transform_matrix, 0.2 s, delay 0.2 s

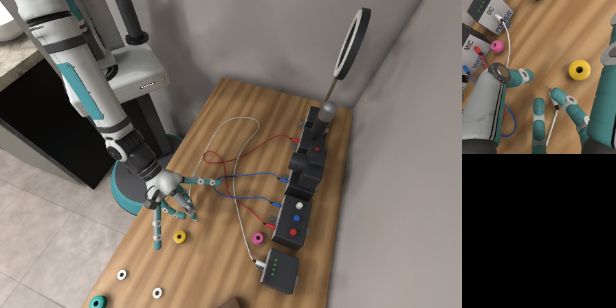R 628 62 81, 68 23 -70, -67 -21 -72, 36, tips 0 -26 147, 113 -36 129, 15 21 147, -15 21 147, -113 -37 129. Camera 868 65 719, -46 27 -85, 51 86 -1
matrix: 0.316 -0.665 0.676 0.628 -0.949 -0.212 0.234 0.062 -0.013 -0.716 -0.698 0.081; gripper: 0.036; thumb: 0.000 -0.026 0.147; index: 0.113 -0.036 0.129; middle: 0.015 0.021 0.147; ring: -0.015 0.021 0.147; little: -0.113 -0.037 0.129

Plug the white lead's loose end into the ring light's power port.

matrix: 0.277 -0.702 0.656 0.608 -0.961 -0.204 0.188 0.054 0.002 -0.682 -0.731 0.055; little: -0.114 -0.037 0.128
